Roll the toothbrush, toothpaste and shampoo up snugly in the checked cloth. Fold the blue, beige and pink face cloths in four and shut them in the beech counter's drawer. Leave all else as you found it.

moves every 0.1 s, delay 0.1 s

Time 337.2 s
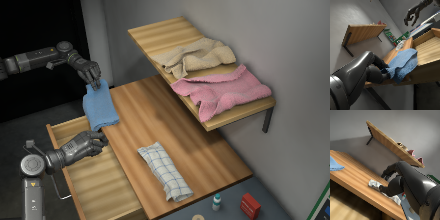C542 R442716448556571543557429541022t515528624i523565625m506566626r490540566l479539559e412719341 L423738552549574455445567550003t514466625i525447626m506449626r490457556l478458551e323713548

hold
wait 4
R498500502t500494500i500506500m500506499
R495502505t500489500i500511500m500511499
R492504510499499501500t500484500i500516500m500516500 L500499499500501500500
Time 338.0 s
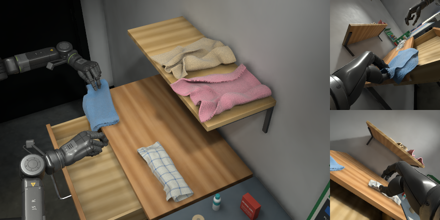C542 R442716449556571543557429541024t515527624i524566625m506567625r490540566l479539559e412720342 L423738552550574455444567549003t514466625i525448626m506449626r490457556l478458551e323713548

R490506515t500482500i500517500m500517500 L500499499501502500500
R488508521499499501500t500486500i500514500m500513500 L500498499501503500500
R486510524498499501500i500508500 L500498499500503499500
R485510525498499501500e501512530 L500498499500503499500
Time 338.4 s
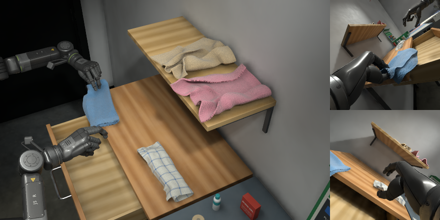C542 R438719455555572542558431543063t515508625i524586625m506586625r490540566l479539559e413725350 L423738552548575454445567551003t514466625i525448626m506449626r490457556l478458551e325713548

R485511525498499502500e501511530 L499499500500503500500
R486510525499499502500e499511529 L499499500500504500500
R486510525499499502500 L500499499500504500500
R487509524499499502500 L500498498501503500500
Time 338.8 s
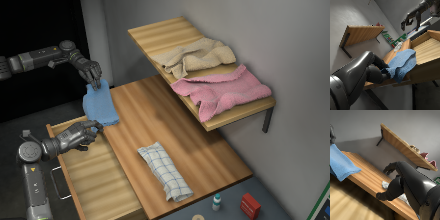C542 R432724467552575541559433546070t515504624i524589625m506589625r490540566l479539559e413730363 L423739552547574452448567553003t514466625i525447626m506449626r490457556l478458551e329711547

R487510524498499502500 L500499499501503500500
R489509526498500502500 L500498499500503500500
R492508528498500502500e497504532 L500498499500503500500
R496508530498500503500e499500532 L500498499500504500500
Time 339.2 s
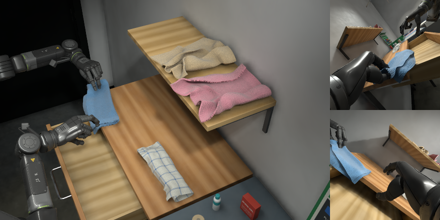C542 R427729478550577539561437548070t515504624i524589625m506589625r490540566l479539559e410735375 L423738552544574450451567556003t514466625i525447626m506449626r490457556l478458551e333710546

R498508531498500503500e498499532 L500498499500504500500
R500509531498500503500e496499531 L500498498500503500500
R501510530498500503500e495498528 L499499499501503500500
R501511527e495499523 L500499499501504500500
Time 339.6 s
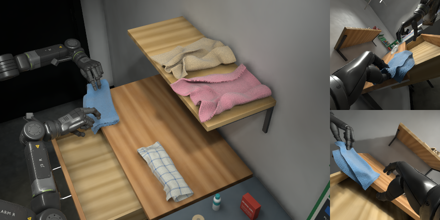C542 R426733491547581536563441550070t515504624i524589625m506589625r490540566l479539559e409734389 L423738552542574447454567558003t514466625i525447626m506449626r490457556l478458551e337708545

R502513522 L500498498500504500500
R502516515 L499498498500503500500
R501516510
R501513506 L499498498501501500500
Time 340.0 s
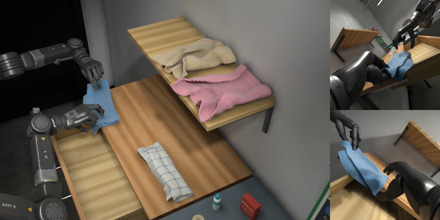C542 R427740502545582535564443551070t515504624i524589625m506589625r490540566l479539559e407735397 L423739552539574445457567561003t514466625i525447626m506449626r490457556l478458551e344704543

R500508503
R500503501 L500498498500501500500
hold
hold
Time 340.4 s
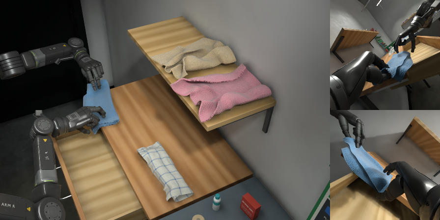C542 R427744504545582536564442551070t515504624i524589625m506589625r490540566l479539559e405736398 L423739553538574445458567561003t514466625i525447626m506449626r490457556l478458551e346703543

hold
hold
hold
L498498497
hold
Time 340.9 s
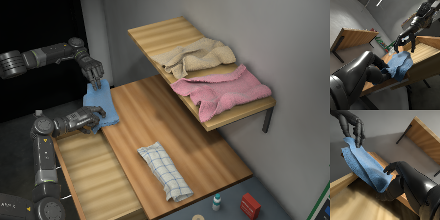C542 R427744504545582536564442551070t515504624i524589625m506589625r490540566l479539559e405736398 L423738552538574445458567561003t514466625i525447626m506449626r490457556l478458551e347702542

hold
L499498498
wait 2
R499500499
R500501499
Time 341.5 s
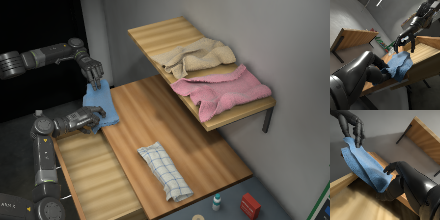C542 R427744504545582536564442551070t515504624i524589625m506589625r490540566l479539559e405736398 L423738552538574445458567561003t514466625i525447626m506449626r490457556l478458551e345703543

R500502499
R500503499
R500505499500499501500
R500505499
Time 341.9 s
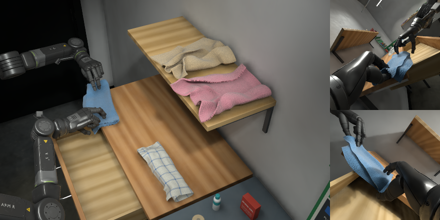C542 R427746504545582536564442551070t515504624i524589625m506589625r490540566l479539559e405736397 L423739552538574445458567561003t514466625i525447626m506449626r490457556l478458551e345703543

R501504499
R500504499
R500503499
R500503499
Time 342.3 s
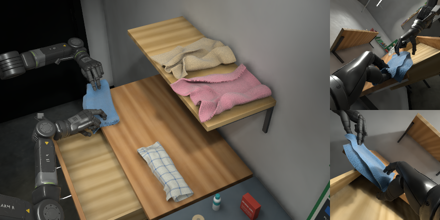C542 R428748504545582536564443551070t515504624i524590625m506589625r490540566l479539559e404737397 L423738552538574445458567561003t514466625i525447626m506449626r490457556l478458551e345703543

R500498499m500500501
R500498499
Ri500499500
hold
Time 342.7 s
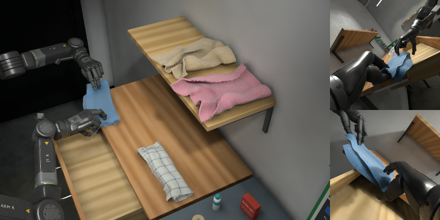C542 R428748504545582536564443551071t515504624i524590625m506590626r490540566l479539559e404737397 L423739552538574445458567561003t514466625i525447626m506449626r490457556l478458551e345703543

Rm501500500
hold
hold
Rm500499500
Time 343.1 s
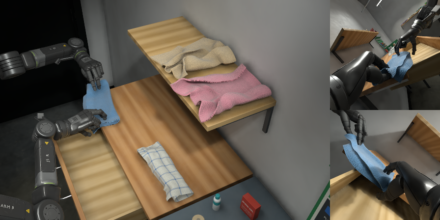C542 R428748504545582536564443551071t515504624i524590625m507590625r490540566l479539559e404737397 L423738552538574445458567561003t514466625i525447626m506449626r490457556l478458551e345703543

Ri500499500
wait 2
R502500500
R503500500
R505500501i500499501m500499500
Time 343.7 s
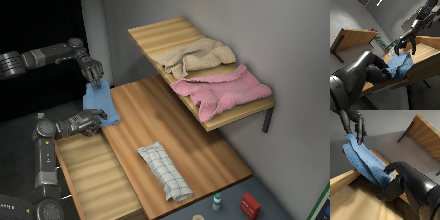C542 R428748504544582536564443551070t515504624i524589625m507590625r490540566l479539559e404737397 L423738552538574445458567561003t514466625i525447626m506449626r490457556l478458551e345703543

R506500501
R507500501
R507500501
R507500501i500499500
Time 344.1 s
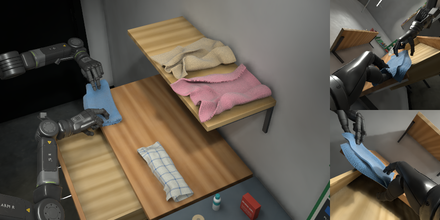C542 R430748505544582536564443551070t515504624i524589626m507589625r490540566l479539559e405736397 L423738552538574445458567561003t514466625i525447626m506449626r490457556l478458551e345703543

R507500501
R507500501i500499499m499499500
R506500501
R504501500
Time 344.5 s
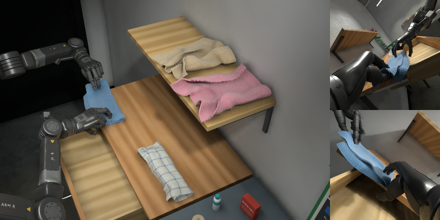C542 R433748506545582536564443551070t515504624i524588625m506589625r490540566l479539559e405736398 L423738552538574445458567561003t514466625i525447626m506449626r490457556l478458551e345703543

R503501499
R502500499
hold
Ri499500500
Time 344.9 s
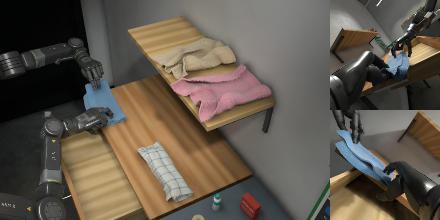C542 R434748506545582536564443551069t515504624i524588625m506589625r490540566l479539559e406735398 L423738552538574445458567561003t514466625i525447626m506449626r490457556l478458551e345703543

Ri499501500
hold
Ri500501501m501500501 L499497498501500500500
L500494498502500501500
L500490497503500501500
Rm500499500 L501486495505500502500
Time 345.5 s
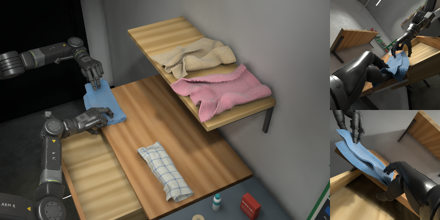C542 R434748506545582536564443551071t515504624i523590626m506590626r490540566l479539559e406735398 L423738552538575446458566562003t514466625i525447626m506449626r490457556l478458551e344704544

Ri500499500 L502483493507500503500
L503479491509500504500
L504479489510500504500
L504480488511500504500
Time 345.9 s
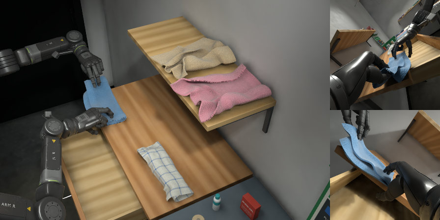C542 R434748506545582536564443551071t515504624i523590626m506590626r490540566l479539559e406735398 L424732550534582454455557569003t514466626i524448626m506449626r490457556l478458551e337703547

Ri501499500 L505482487511500504500
Rm500498500 L505483485510500504500
L506485484510500504500
Ri500498499 L506487484511500504500
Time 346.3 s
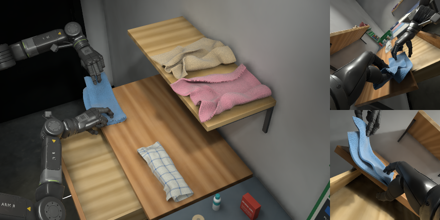C542 R434748506545582536564443551071t515504624i524590626m507590626r490540566l479539559e406735398 L426724546529590468452543577003t514467626i524448626m506450626r490457556l478458551e334699550

L506488484511500504500
L505490484510500504500
Rm500498499 L505492485510500504500
L506493485511500504500
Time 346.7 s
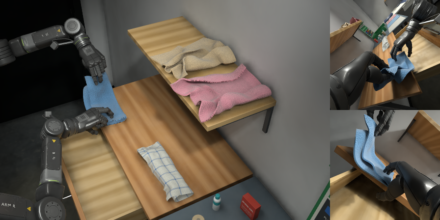C542 R434748506545582536564443551070t515504624i524589625m507590625r490540566l479539559e406735398 L428720540523596482450528582003t514467626i524448626m506450626r490457556l478458551e335695551

Ri500499501m499498500 L505494486510500504500
L504495487508500504500
L503496490506500503500
L502498493505500502500
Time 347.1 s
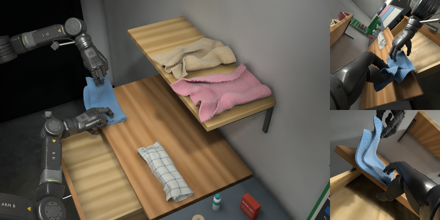C542 R434748506545582536564443551070t515504624i524589625m506590625r490540566l479539559e406735398 L430718535517598496449513585003t514467626i524448626m506450625r490457556l478458551e338691550

L501499496
L500499498501500500500
hold
Ri499499500
hold
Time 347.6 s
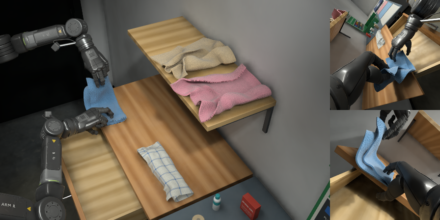C542 R434748506545582536564443551070t515504624i523589625m506590625r490540566l479539559e406735398 L431718533516599500448508585003t514467626i524448626m505450625r490457556l478458551e340690550

Rm500497500
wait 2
L500499499
hold
Ri501500500
hold
Rt500503500i500497500m500496500
Rt500505500i500495500m500491500
R500498498i500495500m500494500 L500498498
R499497498t500505500i500495500 L500498498501500500500
R498496498t500504500i500495500m500501500 L500498497502500501500
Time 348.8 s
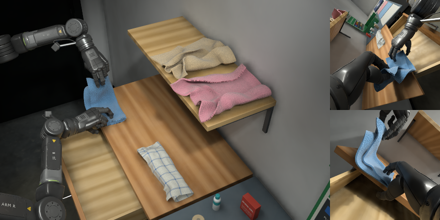C542 R434747506545582536564443551063t515508624i524587625m506587625r490540566l479539559e406735398 L431718533516599500448508585003t514467626i524448626m506450625r490457556l478458551e340690550

R496493497t500504500i500495500 L501498496503500501500
R494491496t500504500i500495500 L501498494503500501500
R492491495t500504500i500498500m500496500 L501498493504500502500
R488490494t500501500i500498500m500498500 L502498493505500502500
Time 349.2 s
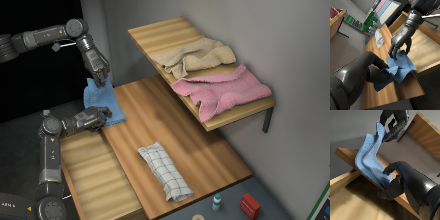C542 R433745506544582536564443551057t515513624i524581625m506587625r490540566l479539559e406735398 L432718532514599503448505585003t514467626i524448626m505450625r490457556l478458551e341689550

R485490492m500495500 L503498492506500502500
R483491490m500495500 L503499491506500502500
R483492488t500501500m500499500e499502496 L503500490507500503500
R485491487500500499500t500509499i500495500m500497499r500500499l500500499e500501494 L504500488508500503500
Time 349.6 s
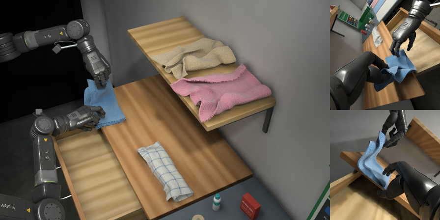C542 R427742503544582536564443551052t515514624i524580625m506582625r490540566l479539559e405736397 L433718530511599511448496585003t514467626i524448626m505450625r490457556l478458551e343687549

R486491483501500498500t500501500i500499500m500498500r500499500l501500500e500503491 L505500486509500504500
R487492480502501498500t500498500i500501500r500500501e499505487 L506501485509500504500
R489493477502501498500r500500501l500500501 L506501485510500504500
R490492477502500497500 L506501485510500504500
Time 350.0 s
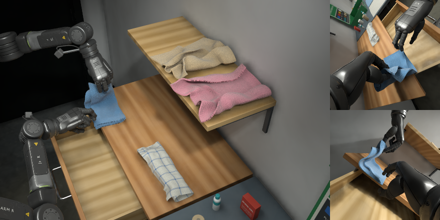C542 R421739496546581537563441550047t515517624i524578625m506580625r490540566l479539559e404738393 L435719525506597523449483584003t514467626i524449626m505450625r490457556l478458551e348684546

R493493478502500497500 L505503485510500504500
R495493479502500497500 L506505484510500504500
R497493482 L506506484511500504500
R498493484501500498500 L506507484511500504500
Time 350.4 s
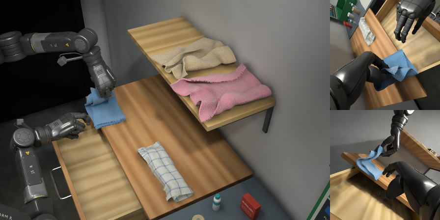C542 R418736487550577539561437548050t515514624i524579625m506579625r490540567l478539560e404740385 L437721520500593537450468581003t514467626i524449626m505451625r490457556l478458551e355681541

R500493486 L505508485511500504500
R500494486501500499500 L505509485511500504500t503471489
R501494487501500499500e504497489 L504511486511500504500
R502494488501500499500e505496490 L504513487510500504500
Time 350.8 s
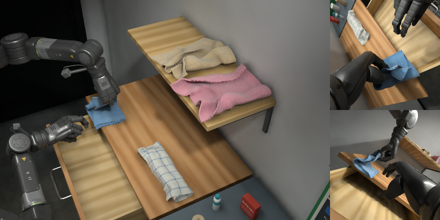C542 R418733481551576540559435547050t515514624i524579625m506579625r490540567l478539560e404740380 L440724514494585552453452574003t514467626i524449626m505451625r490457556l478458551e362680535

R502495490e504497491 L503513490509500504500
R502496492501501499500e502498493 L502511492508500503500
R502497495 L501507494506500502500
R501498497 L500504496503500501500
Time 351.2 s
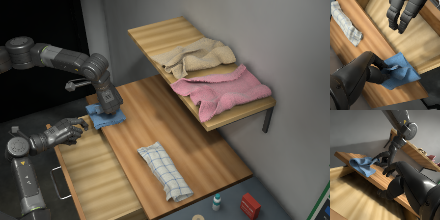C542 R419731477552575541559434546050t515514624i524579625m506579625r490540567l478539560e406738376 L441730510490577563456440566003t514468626i524449626m505451625r490457556l478458551e368680528

L500502498501500501500
hold
hold
hold
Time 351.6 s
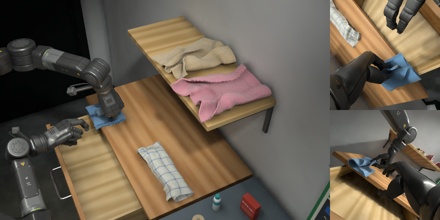C542 R419731476553574541559433546050t515514624i524579625m506579625r490540567l478539560e406738375 L442731509488575565457437565003t514468626i524449626m505451625r490457556l478458551e370680526

hold
hold
R498499500 L498499501
hold
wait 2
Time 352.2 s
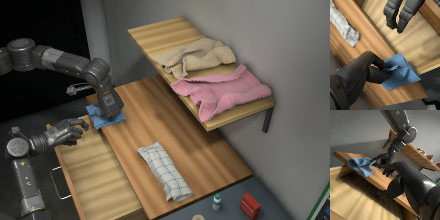C542 R419731476553575541559433546050t515514624i524579625m506579625r490540567l478539560e406738375 L441731510488575565457437565003t514468626i524449626m505451625r490457556l478458551e369680527

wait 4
L500499499501500500500
L500501499502500500500
L499502498503500501500
L499504497503500501500
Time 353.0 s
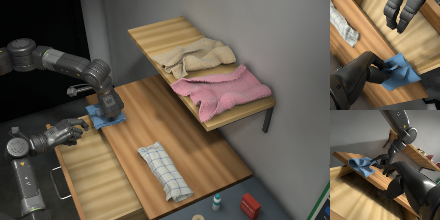C542 R419731476553575541559433546050t515514624i524579625m506579625r490540567l478539560e406738375 L441732509488574566457436564003t514468626i524449626m505451625r490457556l478458551e370680526

L500504497503500501500
L500504497503500501500
L500503498503500501500
L499502499
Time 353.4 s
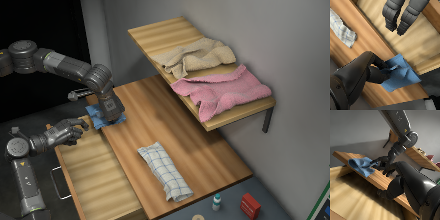C542 R419731476553575541559433546050t515514624i524579625m506579625r490540567l478539560e406738375 L442734508487571569458433561003t514468626i524449626m505451625r490457556l478458551e371681524

L499500499
hold
hold
Lt503474491i497511496m500507496r500500501l500500501
Lt502487495i499501499m501497499r500501502l501501503
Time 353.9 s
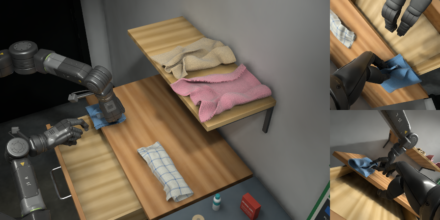C542 R419731476553574541559433546050t515514624i524579625m506579625r490540567l478539560e406738375 L442734508487570570458432560003t514468626i524449626m505451625r490457556l478458551e372681523

L499498500t501501498i500488501m501486501r500501505l501502507
Lt500506499i500484501m500483501r500502505l500502504
Lt500508499i499484498m500484500
Lt500506500m500492500r500500502l500500502
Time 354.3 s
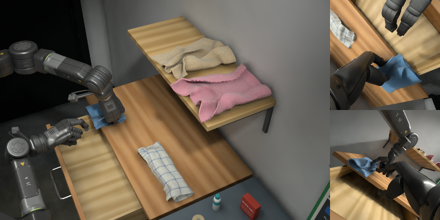C542 R419731476553575541559433546050t515514624i524579625m506579625r490540567l478539560e406738375 L442734508487570570458432560018t515470625i524437627m506437625r490459561l478461556e372681523

Li500497499m500498500r500500502
Lr500500502
Lr500500502l501500502
L500498499i500501500r500500502
L500497499
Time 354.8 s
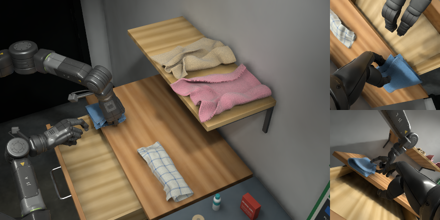C542 R419731476553575541559433546050t515514624i524579625m506579625r490540567l478539560e406738375 L442734508487570570458432560027t515474624i524432625m506432625r490459564l479461559e372681523

L500496498r500501501
L500497497r500501501
L501498496
L502498495
